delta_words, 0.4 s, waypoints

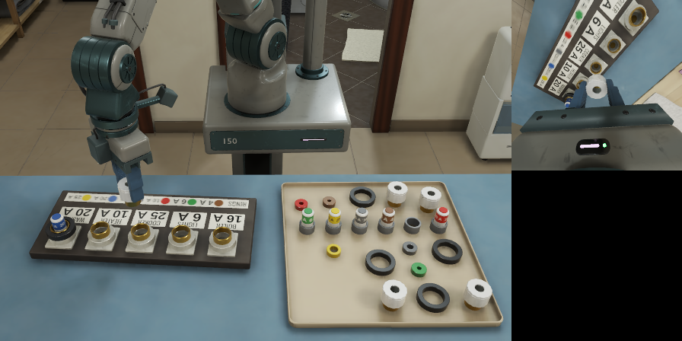R -214 553 629, -1 100 -1, 63 0 -77, 35. Base. Camera 710, -1 64 77, 100 1 0

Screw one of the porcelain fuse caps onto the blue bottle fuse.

R left 144 down 17 away 13 ccw 5 tipleft 1 close 10 B500500500
